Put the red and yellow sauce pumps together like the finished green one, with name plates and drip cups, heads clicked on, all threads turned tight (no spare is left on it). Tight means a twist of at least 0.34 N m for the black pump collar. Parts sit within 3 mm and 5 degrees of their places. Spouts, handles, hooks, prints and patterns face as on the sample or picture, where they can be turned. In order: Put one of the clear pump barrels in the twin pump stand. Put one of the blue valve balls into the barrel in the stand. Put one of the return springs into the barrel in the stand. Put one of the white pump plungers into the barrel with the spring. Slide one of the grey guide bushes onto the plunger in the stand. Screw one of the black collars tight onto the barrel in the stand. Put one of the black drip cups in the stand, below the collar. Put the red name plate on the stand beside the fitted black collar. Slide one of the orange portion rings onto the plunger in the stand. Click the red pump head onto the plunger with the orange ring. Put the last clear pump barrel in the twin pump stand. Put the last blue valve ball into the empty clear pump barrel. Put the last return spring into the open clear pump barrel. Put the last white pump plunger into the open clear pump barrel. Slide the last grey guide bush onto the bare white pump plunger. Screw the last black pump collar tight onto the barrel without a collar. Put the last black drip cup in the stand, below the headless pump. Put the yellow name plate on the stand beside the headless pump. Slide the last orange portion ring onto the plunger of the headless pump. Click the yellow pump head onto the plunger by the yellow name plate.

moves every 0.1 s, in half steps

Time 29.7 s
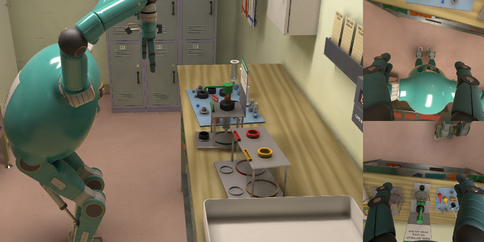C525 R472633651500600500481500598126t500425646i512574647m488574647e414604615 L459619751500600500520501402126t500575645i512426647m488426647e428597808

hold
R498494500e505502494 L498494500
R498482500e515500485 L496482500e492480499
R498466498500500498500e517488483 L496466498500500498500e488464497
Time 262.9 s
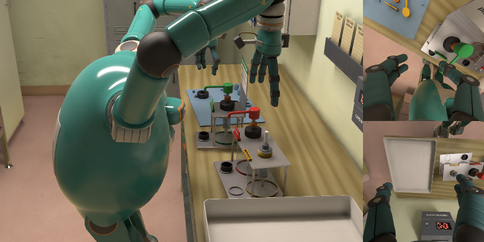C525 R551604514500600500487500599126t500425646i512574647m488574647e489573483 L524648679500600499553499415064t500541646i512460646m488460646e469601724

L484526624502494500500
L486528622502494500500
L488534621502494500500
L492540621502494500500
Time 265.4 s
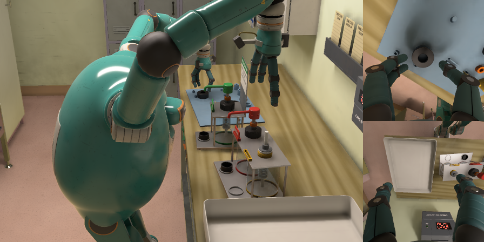C525 R551604514500600500487500599126t500425646i512574647m488574647e489573483 L524701765500600500566500425064t500541646i512460646m488460646e465615729

L500540500
L500538502t500496500i500504500m500504500
L500530500t500495500i500505500m500505500
L500520498t500495500i500505500
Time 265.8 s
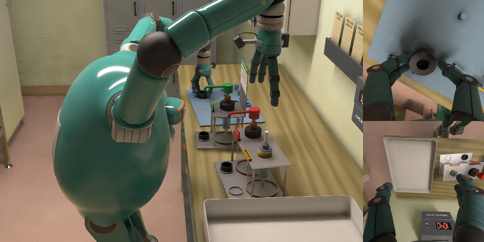C525 R551604515500600500487500599126t500425646i512574647m488574647e489573483 L524709765500600500566500425057t500537646i512463646m488463646e468618729

L500510500t500495500i500505500m500505500
Lt500495500i500505500m500505500
Lt500495500i500505500m500505500
L500500500t500499500i500505500m500505500
Lt500494498
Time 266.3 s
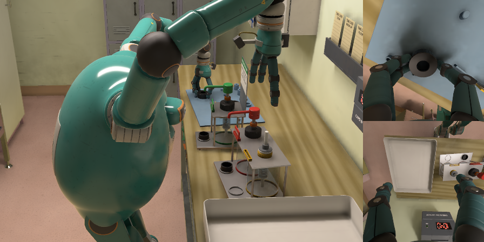C525 R551604514500600500487500599126t500425646i512574647m488574647e489573483 L524710765500600500566500425049t500534646i512468647m488467647e468618729

Lt500483496i500511498m500511498
Lt500472491i500518495m500518495
Lt500472490i500520494m500520494
L500496500t500472490i500522494m500523494
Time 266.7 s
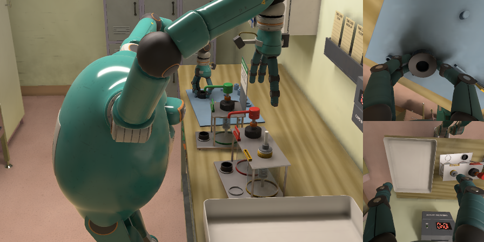C525 R551604514500600500487500599126t500425646i512574647m488574647e489573483 L524710765500600500566500425046t500531645i512468646m488468647e468618729

L500480500
L500462500
L500450494500496500500
L499444484500492500500
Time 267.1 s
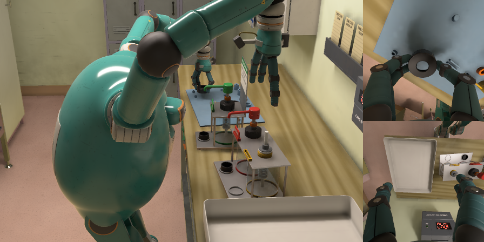C525 R551604514500600500487500599126t500425646i512574647m488574647e489573483 L524701765500600500568500426046t500531645i512468646m488468647e465616729

L497436464500482500500
L495430440498472500500
L493422420498466500500
L492416408500462500500
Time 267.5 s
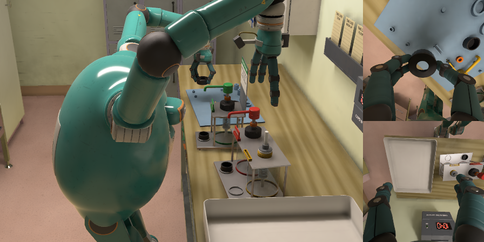C525 R551604515500600500487500599126t500425646i512574647m488574647e489573483 L523685751501600500582499442046t500531645i512468646m488468647e456609728

L494418402498460502500
L496422400498458502500
L497426396498460502500
L499428392498460500500
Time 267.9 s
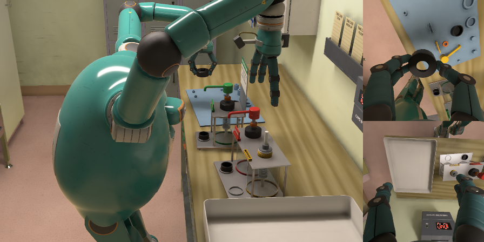C525 R551604515500600500487500599126t500425646i512574647m488574647e489573483 L522668729500600501595500469046t500531645i512468646m488468647e448606727

L501434390496458500500
L505440387496458500500
L508448381498460502500
L510454381498460502500
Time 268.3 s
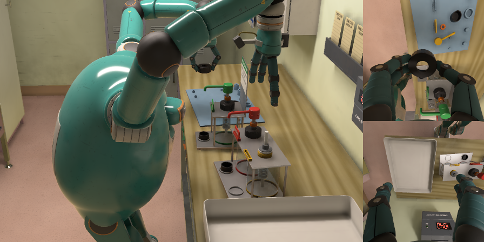C525 R551604514500600500487500599126t500425646i512574647m488574647e489573483 L524656704500600501600500499046t500531645i512468646m488468647e452605727

L512458381496460500500e564490495
L514462378496458500500e575482490
L518466376498458502500e587474483
L520472376498460502500
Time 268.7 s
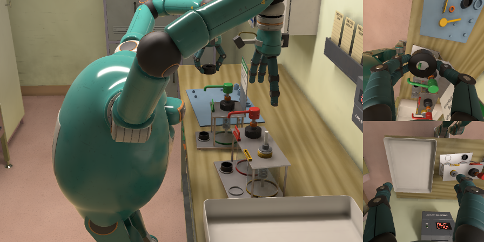C525 R551604515500600500487500599126t500425646i512574647m488574647e489573483 L527648677500600500596500529046t500531645i512468646m488468647e468601725

L522472376498460500500
L524474376498458500500
L526476377498458500500
L528478377498458500500e593460430
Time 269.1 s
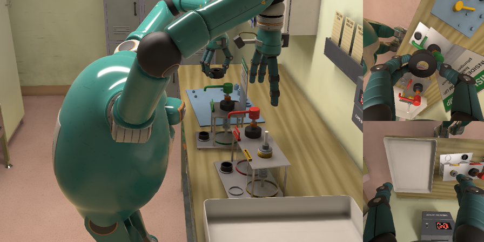C525 R551604515500600500487500599126t500425646i512574647m488574647e489573483 L532643654500600501585499553046t500531645i512468646m488468647e490594715

L528480377498458500500
L530482377498460500500
L534488379498460500500
L538492378498460500500
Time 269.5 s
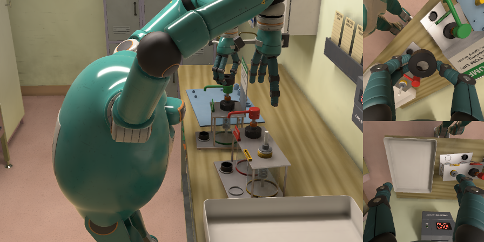C525 R551604514500600500487500599126t500425646i512574647m488574647e489573483 L539639627500600500564500576046t500531645i512468646m488468647e509586695

L542498380498460500500
L544504380498460500500
L547512384498460500500e542490382
L551520385498460500500
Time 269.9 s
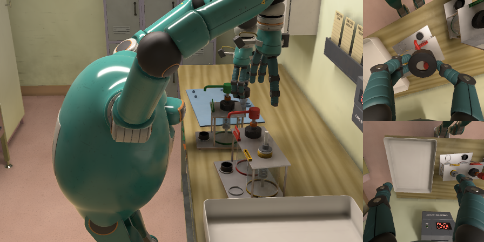C525 R551604514500600500487500599126t500425646i512574647m488574647e489573483 L550640598499600500535500594046t500531645i512468646m488468647e520583670

L555528389498458498500
L557534393500460498500
L552536405500464500500
L546536422498470500500
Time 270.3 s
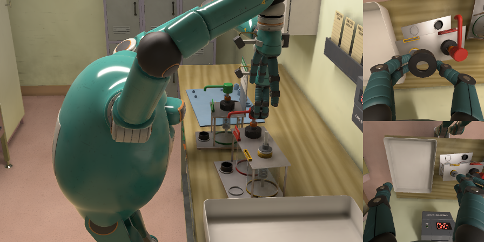C525 R551604514500600500487500599126t500425646i512574647m488574647e489573483 L560647578499600501510500599046t500531645i512468646m488468647e526588644

L534530449498478498500
L522522472500486498500
L511512485500492498500
L505506494
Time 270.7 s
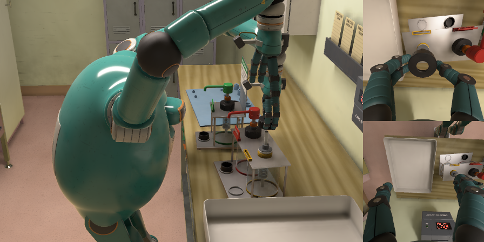C525 R551604515500600500487500599126t500425646i512574647m488574647e489573483 L566652569500600500497500600046t500531645i512468646m488468647e527592633

hold
hold
hold
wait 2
L498516500
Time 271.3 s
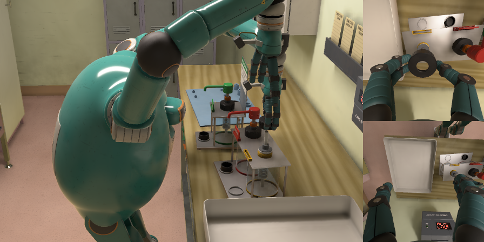C525 R551604514500600500487500599126t500425646i512574647m488574647e489573483 L566652570500600500498500600046t500531645i512468646m488468647e527593633

L496534500
L498550500
L500556500
L500556500t500473491m500523493
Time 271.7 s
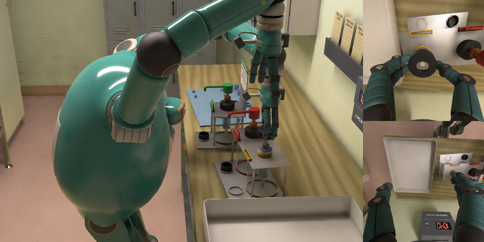C525 R551604514500600500487500599126t500425646i512574647m488574647e489573483 L565661570500600500498500600046t500531645i512468646m488468647e529596634

L498550500
L498538500
L500524500
L500516498
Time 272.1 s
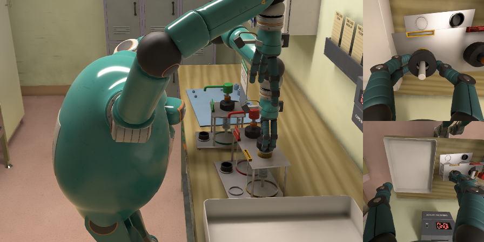C525 R551604514500600500487500599126t500425646i512574647m488574647e489573483 L565670570500600500498500600046t500531645i512468646m488468646e531600635

L500516498
L500516500
L500514500
L500508500
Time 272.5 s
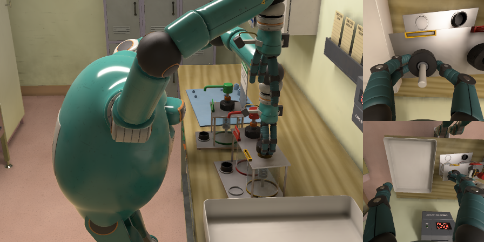C525 R551604514500600500487500599126t500425646i512574647m488574647e489573483 L565673569500600500498500600046t500531645i512468646m488468646e531601634

hold
hold
L500502500498522500500t500470489i500526492m500526492
L500502500498546500500t500469489m500527492
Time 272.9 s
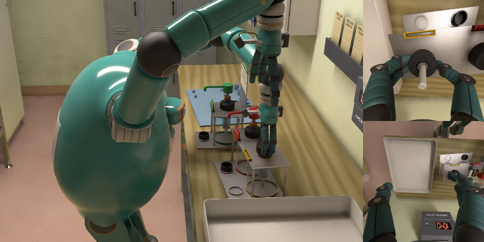C525 R551604514500600500487500599126t500425646i512574647m488574647e489573483 L565674569500600500504500600046t500531645i512469646m488468646e531602635

L500502500500572500500
L500502500500592498500
L500502500500602498500
L498502500500604498500
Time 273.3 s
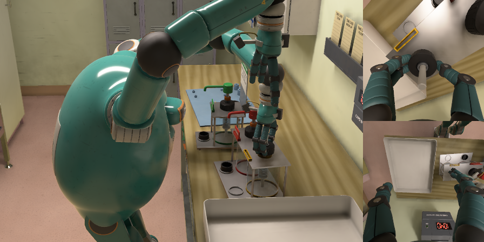C525 R551604514500600500487500599126t500425646i512574647m488574647e489573483 L566674569500600500562500578045t500531645i512469646m488468646e533605636

L498502500500604498500
L498502502500602500500
L498502502500602500500
L498502502500604498500
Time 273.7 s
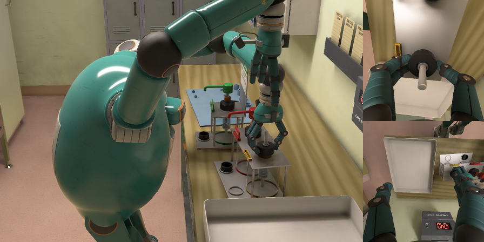C525 R551605514500600500487500599126t500425646i512574647m488574647e489573483 L566674569500600499597500522045t500531645i512469646m488468646e534609637

L498502504500604498500
L498502504502602498500
L498502504502602498500
L500502504500604498500
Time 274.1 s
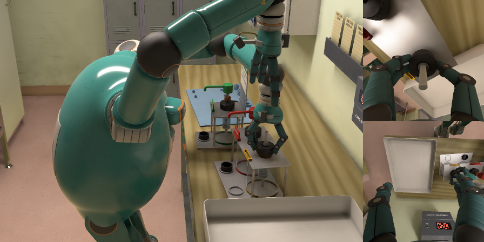C525 R551604514500600500487500599126t500425646i512574647m488574647e489573483 L565674569500600500580500440045t500532645i512470646m488469646e534611637

L500502504500604498500
L500502504500604498500
L500502506500602498500
L500502506500602498500
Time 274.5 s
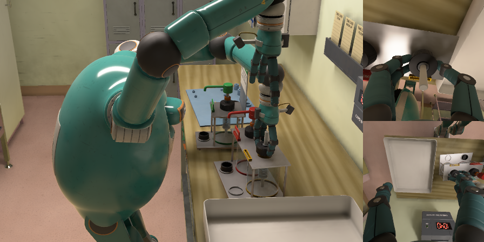C525 R551604514500600500487500599126t500425646i512574647m488574647e489573483 L565674569500600499515499401045t500532645i512470646m488469646e535614638

L502502504500602498500
L502502504500602498500
L502502504500604498500
L502502504500604498500
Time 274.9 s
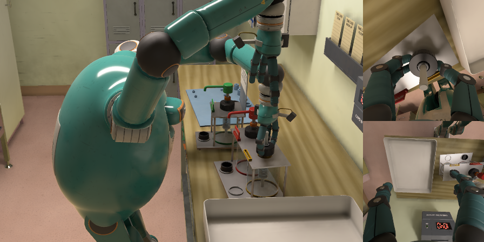C525 R551604514500600500487500599126t500425646i512574647m488574647e489573483 L565674569500600499442499418045t500532645i512470646m488469646e535616638

L502502504500604498500
L502502504500602498500
L502502504500602498500
L502502504500602498500
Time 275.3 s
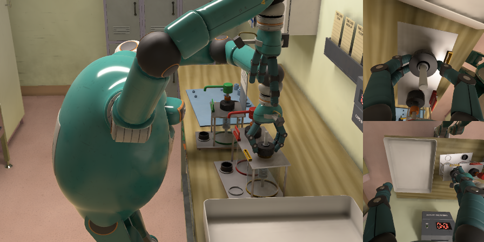C525 R551604514500600500487500599126t500425646i512574647m488574647e489573483 L565674569500600499402500482045t500532645i512470646m488469646e536618638

L502502504500602498500
L502502504500604498500
L502502502500604498500t500467488
L502502502500598496500
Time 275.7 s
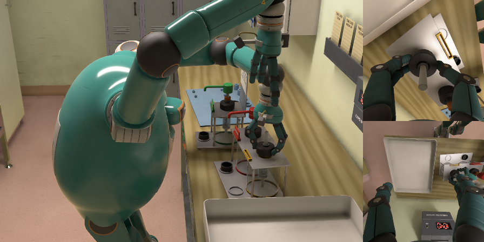C525 R551604514500600500487500599126t500425646i512574647m488574647e489573483 L565674569499600499417500556045t500532645i512470646m488469646e536619638

L502502502500578496500
L502502502500554498500t500475492i500519495m500520494
L502502502500528500500t500491499i500507499m500507499
Lt500501500i500499500m500499500
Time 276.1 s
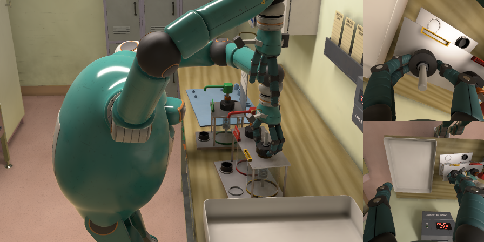C525 R551604514500600500487500599126t500425646i512574647m488574647e489573483 L565674569500600500447500585046t500532645i512469646m488469646e536620638

Lt500502500i500498500m500498500
Lt500503500i500498500m500498500
Lt500504500i500497500m500497500
Lt500508500i500493500m500493500
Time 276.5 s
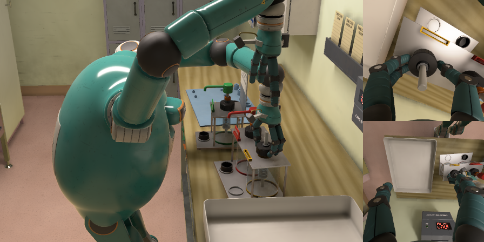C525 R551604514500600500487500599126t500425646i512574647m488574647e489573483 L565675569500600500448500585052t500535646i512466647m488466647e536620638

Lt500506500i500493500m500494500
Li500495500m500496500
Lt500501500i500498500
L500500500500498500500
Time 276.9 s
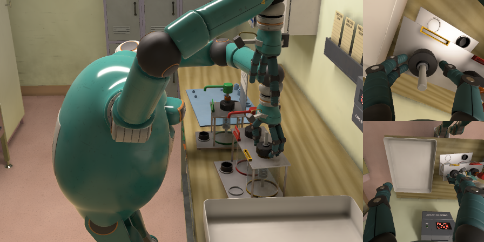C525 R551604514500600500487500599126t500425646i512574647m488574647e489573483 L565675569500600500448500585064t500541646i512460647m488460647e536620638

L500500500500482500500
L500500500500460500500
L500500500500432500500
L500500500500408502500
